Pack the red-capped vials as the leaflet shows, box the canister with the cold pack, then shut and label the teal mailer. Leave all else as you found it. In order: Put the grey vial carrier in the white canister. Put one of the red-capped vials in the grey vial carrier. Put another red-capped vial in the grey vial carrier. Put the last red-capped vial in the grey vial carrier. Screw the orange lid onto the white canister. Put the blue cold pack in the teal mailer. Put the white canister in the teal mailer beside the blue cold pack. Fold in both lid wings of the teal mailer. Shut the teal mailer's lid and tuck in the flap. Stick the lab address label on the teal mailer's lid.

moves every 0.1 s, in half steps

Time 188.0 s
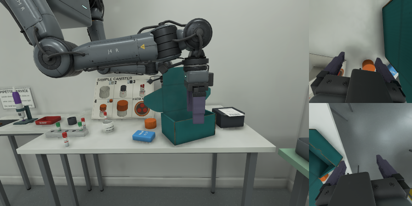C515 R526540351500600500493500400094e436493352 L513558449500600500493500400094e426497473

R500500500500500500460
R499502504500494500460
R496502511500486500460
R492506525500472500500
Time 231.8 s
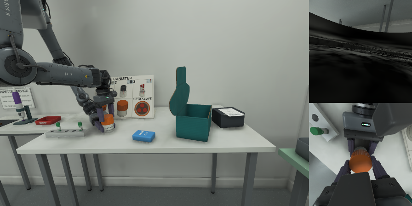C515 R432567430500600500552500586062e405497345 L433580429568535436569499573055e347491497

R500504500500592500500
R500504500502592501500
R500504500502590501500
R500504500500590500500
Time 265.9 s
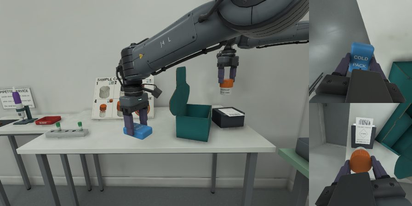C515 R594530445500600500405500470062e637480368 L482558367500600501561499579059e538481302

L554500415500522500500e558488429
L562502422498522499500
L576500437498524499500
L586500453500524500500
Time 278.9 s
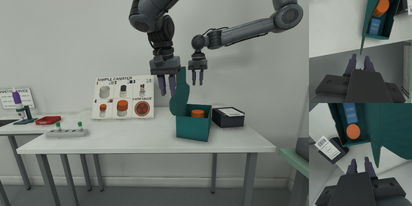C515 R556530453499600497409500541026e642461427 L511529382510597521591500458026e536452300

R460484575498500499500
R462496555
R475500532
R489502513
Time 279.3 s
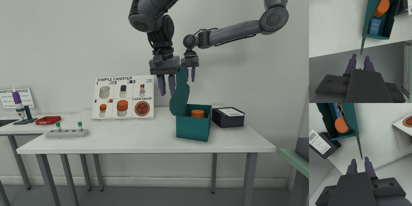C515 R549528465499600496409501541026e631462429 L510528382509597521591500458026e536452300

hold
hold
hold
R500510500 L501508503
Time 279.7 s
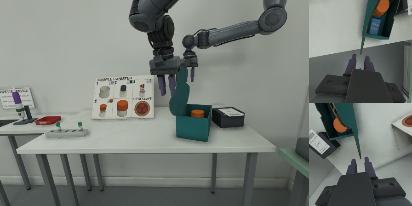C515 R549528465499600497409501541026e631462430 L511529382509597521591500458026e536452300

R500520500 L503520505
R503534499501502503500 L504534506
R503544499 L504542508
R503538499 L504536508
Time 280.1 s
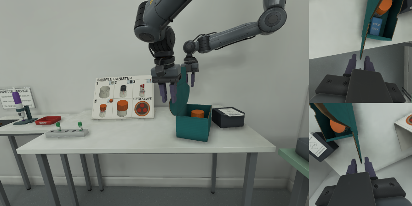C515 R549535465498600497409500542026e631462431 L511535384510597521591500458026e537452302

R497524501500500500495e494500498 L503524505500500500495
R498512499e495500496 L501512503
Re501500498
R502500501500500500495
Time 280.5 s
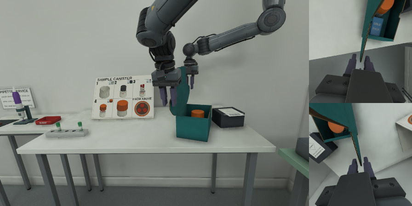C515 R549539465498600497409499542019e630462430 L512539384510597521591500458021e537453302

R502500501500500500495
R501500498500500500495 L500500500499500502495
R498500499500500500495
R500500500500500500496 L500500500500500500495
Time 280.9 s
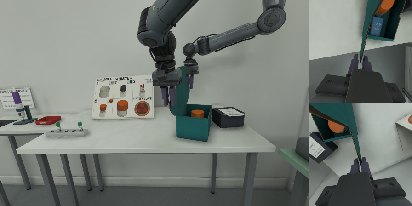C515 R549539465498600497409500542011e630462430 L512539384509598520591500458016e537453302

R500500500500500500497
R500500500500500500497 L498500499500500500497
hold
R500500500500500500497 L500500500500500500497
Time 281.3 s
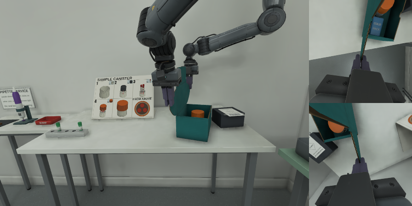C515 R549539465498600497409500542002e630462430 L512539384509597520591500458003e537453302

hold
hold
R500500500500500500505
L500500500500500500497
hold
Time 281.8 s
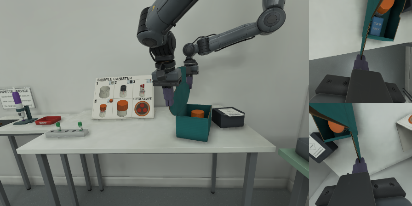C515 R549539465498600497409500542002e630462430 L512539384509597520591500458002e537453302

Re507500511
R503500499502502501500 L503500499501496498505
R505500497502508501500 L507500498501492498500
R510500495500516500500 L512500496500484500500
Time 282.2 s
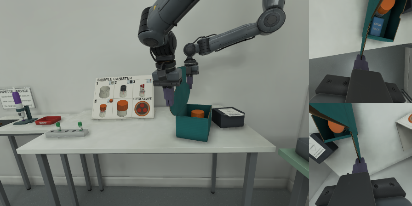C515 R549539465498600497411500545002e631462431 L512539384508597521592500461002e538453301

R515500492500524500500 L519500494500476500500
R521500488500532500500 L525500494501468498500
R523500482500538500500 L530500493501464498500e553496482
R524500479500544500500 L535500495501458498500
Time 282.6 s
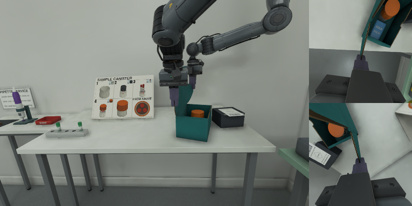C515 R554539462497600498423500564002e635462428 L517539383503597522599500483002e547452297

R526500473500548500500 L539500498501452498500
R525500468500552500500 L541500503500448500500
R522500465500554500500 L544500507500446500500
R517500461500556500500 L545500511500444500500
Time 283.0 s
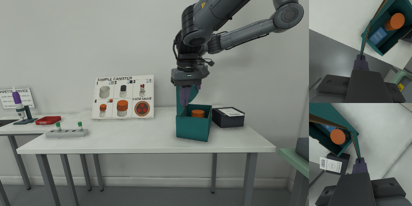C515 R559539456497600499454499589002e642461423 L526539383494597522597501522002e558450294

R513500460500558500500 L543500517501442498500
R510500459500556500500 L541500522503444499500
R505500460500556500500 L538500525500444500500
R501500460500554500500e496496482 L533500528500448500500
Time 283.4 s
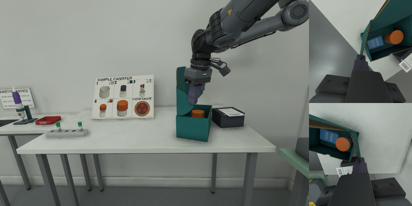C515 R561539448497600500491499600002e645460420 L534539386487597518582500558002e563451297

R498500463500550500500 L528500529502450501500
R495502465501546503500 L525502527504454501500
R496504467502542507500 L525504527505458504500
R498508470502536511500 L522510522506464508500
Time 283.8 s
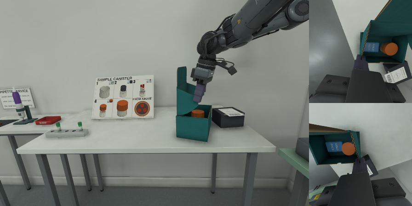C515 R561539439495600503533499595002e644459415 L540539393478597513551500586002e566455306

R500512475505528516500 L521514518508470513500
R505518480507520522500 L520518511511478518500
R509520486509512524500 L518522504514486522500
R511524491511506525500 L515526499513494523500
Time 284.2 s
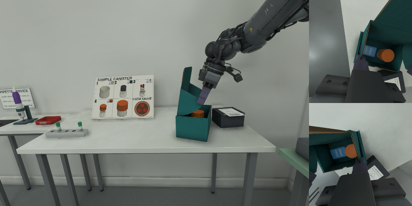C515 R562543435481598510548501588002e648454401 L544543395463592515535499594002e572456312

R511526493513502525500 L512528496513498525500
R512526496513498525500 L510528495512502527500
R513524498513494523500 L509526492511506525500
R512522502513492519500 L505524491507510523500
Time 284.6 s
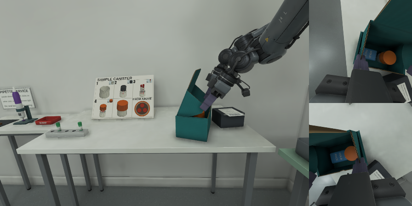C515 R564549434461590519547502588002e656450397 L546549394445580523537498593002e575455314

R509520505511490516500 L501522490504512520500
R506514506511490512500 L501516490501510515500
R505510504508492507518 L501512492501506509500
L501506496501504504500
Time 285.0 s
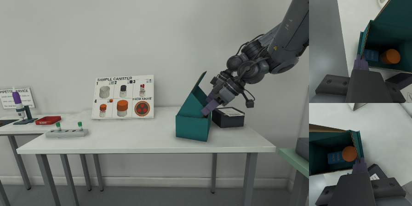C515 R566552435451584523541499591002e660450400 L547552392437572529543501590002e575456316

L501502498
R500500500
hold
R505492497
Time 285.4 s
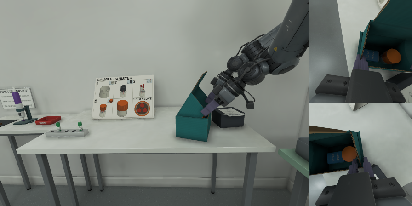C515 R566552435451584523540499591020e660450401 L546552392437572529544502590002e575456316

R513480494
R512484496e520494503
R505494497e516504522
Re514508534
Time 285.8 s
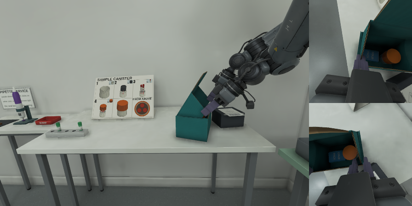C515 R568549434451584523540499591020e664449402 L547552392437572529544502590002e575456316

R506482496501500498495e522498522
R515448486499500496500
R518420479496500492500
R510406478494502487500
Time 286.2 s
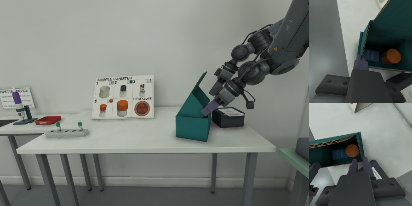C515 R570539431454586522540498591020e671446402 L547552392437572529544502590002e575456316

R501400477492502485500
R498398476492502485495
R486406478492502485500
R464422481494502485497
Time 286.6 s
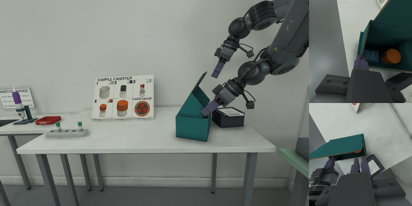C515 R569517427464592517541499591010e670443395 L547552392437572529544502590002e575456316

R443442481494502487500e402542490
R425474483495500490497e392552520
R428502488498500493500e407546536
R463522490e458524526
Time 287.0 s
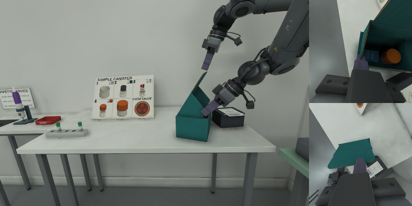C515 R555510423470594514542499591000e649452397 L546552392437572529544502590002e575456316

R504532487497500495500e502504507
R527534484496500494500
R530536485496500494500
R532540487498500493500
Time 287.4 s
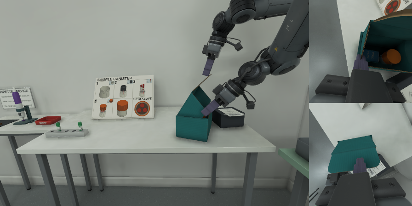C515 R558517420474596512542500591000e652452398 L547552392437571530544501590002e575456316

R527544488496500492500
R522548491496500492500
R517550493496500492500
R510552495497500490500
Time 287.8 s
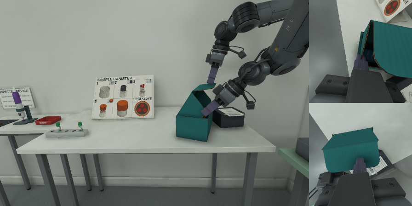C515 R562526418478597511542500591000e653451397 L547552392437571530544502590002e575456316

R505548497497500490500
R500540500496500492500
R497528501496500494500
R500516500
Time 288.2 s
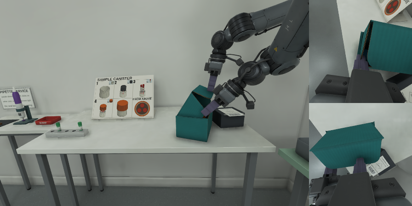C515 R563535418484598508542500591000e649453398 L547553392437572530544502590002e575456316

hold
hold
hold
L500500500500500500518
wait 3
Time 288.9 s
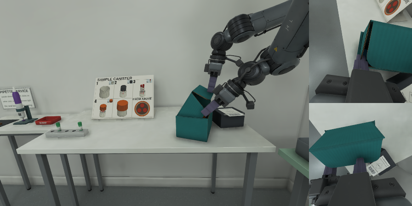C515 R563536418485599508542500591000e649453398 L547553392437572530544502590006e575456316

hold
hold
L503496497
L511488493500498500500
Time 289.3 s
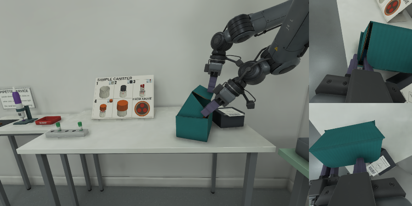C515 R563536418485599507542500591000e649453398 L547552391437572530544502590020e575456316

L516476489496504501500
L516462484485518499500
L505454479473532499500e465490446
L490456480460546499500e446492448
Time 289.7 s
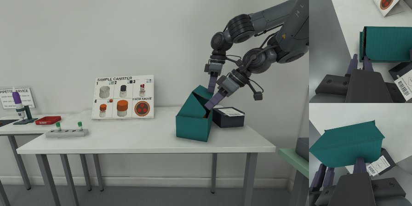C515 R563536418485599507542500591000e649453398 L550545388441575529555511583020e572454308

L476458483454556499500
L474462485452560499500
L474466489454562497500
L472474497461564497500
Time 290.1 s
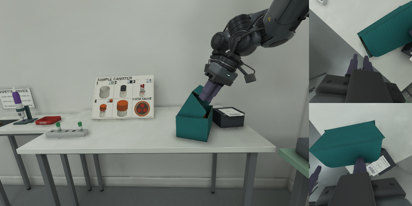C515 R563536418485599507542500591000e649452398 L544535385457587524587534536020e559452299

L471484505466568495500
L473492512471570492500
L470494515473570493500
L471496516473570491500
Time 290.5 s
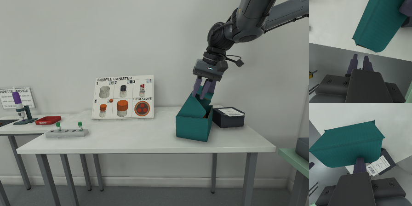C515 R563536418485599507542500591000e649452398 L538533387471593522594532486020e542450296

L473496516475570492500e472490488
L472494514475570492500e524504498
L472494514474570489500
L473496512474570489500
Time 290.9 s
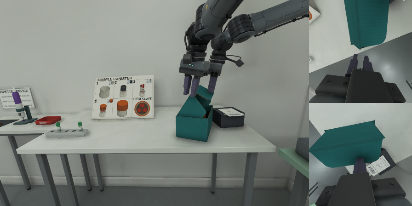C515 R563536418485599507542500591000e649453398 L531532391490599512569516429020e544451297

L474500514476572490540
L478508528481574487540
L483514543487574483540
L490520556490574480540
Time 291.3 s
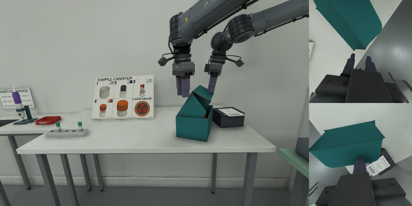C515 R563536418485599507542500591000e649453398 L527534398504600501521500402041e557459316

L495524564493572478540
R497502501 L501528572497572478529
L510528575499566478500
L525526570499548483500
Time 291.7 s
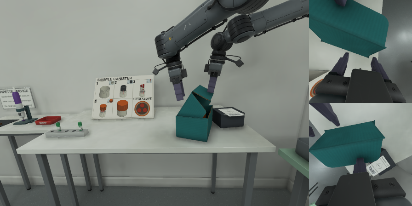C515 R563536418485599507542500591000e649453398 L528540414519598492470498405076e552462343

L534524556499532489500
L533522528500516494500
L521516507501506496500
L511508499
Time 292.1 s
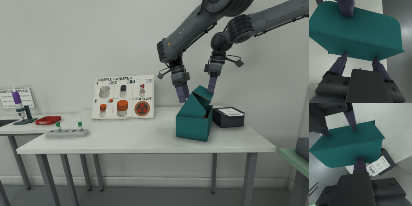C515 R563536418485599507542500591000e649453398 L534544419522597490458500409078e546461351

hold
hold
R501504498501502503500 L508504501502502501500
R503510497501504503500 L513506500502504501500
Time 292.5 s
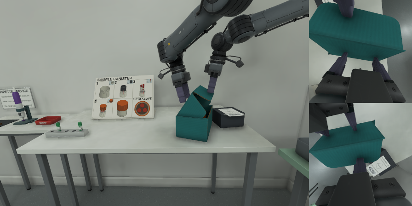C515 R563537418484598508543499590000e649452397 L534544419521597489456500410077e546461351

R505516497501502503500 L515508499
R503520499501500504500 L513506498
R500526500501500504500 L513508498e509500492
R497528501503500505500 L514508496
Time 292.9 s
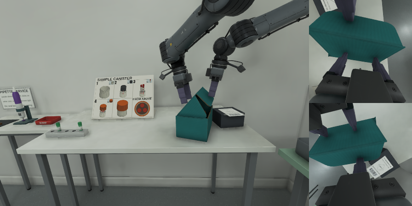C515 R564541417482598509544500590000e650451396 L535545419521597490456500410077e547461350

R495526503 L512506496
R495522503501500503500e500508513 L510506497
R495520503501500503500e504510520 L510506497
R496520505501500503500e502508520 L510506497
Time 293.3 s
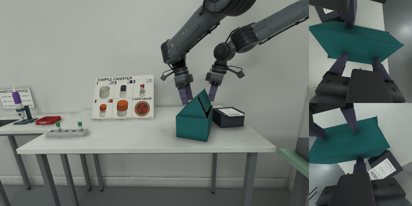C515 R563546418480598510544500590000e650453398 L537546418521597490456500410077e547462349

R495518503501500504500e499504510 L510506495
R497518503 L510508495
R502520501501500503500 L512510496
R502520501 L512510496
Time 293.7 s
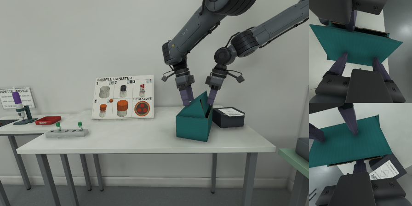C515 R563551418478597510544500590000e650453399 L538548418521597490456500410077e547462348

R504520499 L512510496
R504518499501500498500 L511512493
R505518497499500496500 L511512493
R507516498497500495500 L510510495
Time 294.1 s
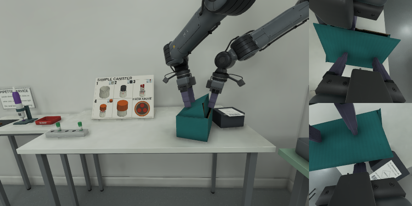C515 R564555417480598510544500590000e649454400 L539550417521597490456500410077e546462347

R512506496 L508508494
R519492494 L508506496
R534474494 L508508496
R546462501 L508510494
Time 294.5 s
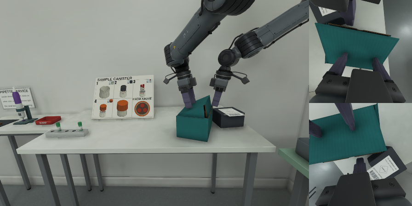C515 R569551416481598510544500590000e652452399 L540551417521597490456500410077e546462347

R550456515 L508512494
R542454527 L508516494
R527466526 L508516494
R516480516 L506516496
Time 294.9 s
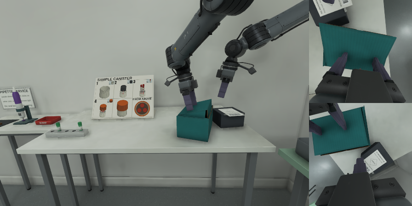C515 R577543421481598509544500590000e663449399 L542553416522597490456500410077e545462347

R508492507 L506516496
R504498501 L503514497
L503512497
L503510497
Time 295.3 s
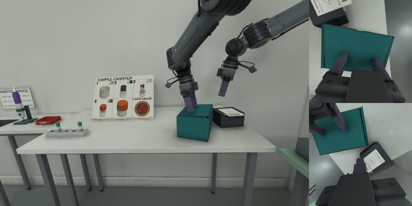C515 R578542422481598510544500590000e664448399 L542556416521597490456500410077e544461347

L503510497
hold
hold
hold
L503494497
